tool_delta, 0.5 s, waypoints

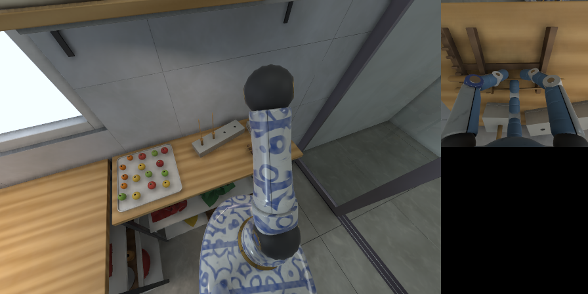R 210 672 485, -3 100 3, -99 -4 16, 16, tips 0 -21 147, 17 9 147, -6 4 146. Base. Camera 698, 0 81 58, 100 0 0

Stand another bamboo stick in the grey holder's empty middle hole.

R503506494500500501484t500502500i496500500m505498497 B500500500
